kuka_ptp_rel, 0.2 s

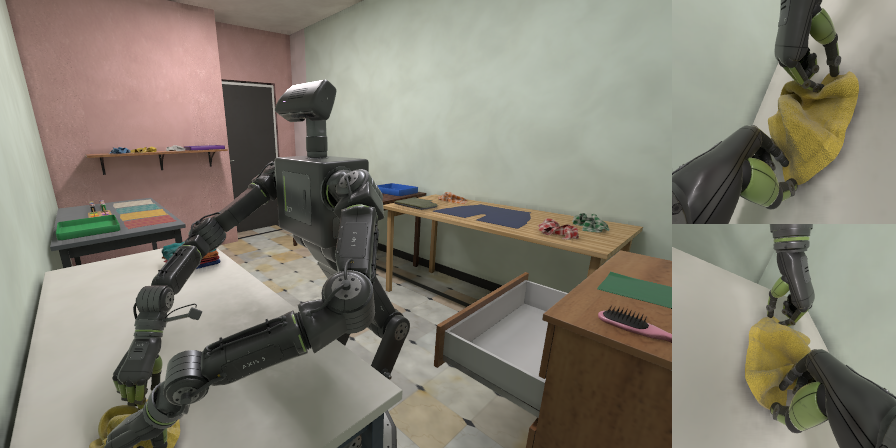R joints 60 -1 -82 50 61 -40 -1, 560 111 798, 1 1 -100, 61 79 1, 10, tips 15 29 124, 15 63 125, 6 44 74, -10 41 66, -21 39 60. L joints 51 43 -66 67 77 -38 -32, 593 279 797, 11 10 -99, -73 68 -1, 9, tips 15 -29 124, 15 -63 125, 7 -44 74, -10 -40 66, -22 -39 59. Torso joints 462. Base. Camera 566 848 1370, -56 -78 -27, -81 59 -2

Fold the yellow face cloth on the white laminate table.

R: GRIP(7.1)
R: SET_thumb({thumb_x -0.3, thumb_y 5.3, thumb_z -0.1})
R: SET_index({index_x 0.6, index_y -5.6, index_z 0.2})
L: GRIP(6.9)
L: SET_thumb({thumb_x -0.1, thumb_y -5.5, thumb_z -0.3})
L: SET_index({index_x 0.8, index_y 5.0, index_z 0.0})
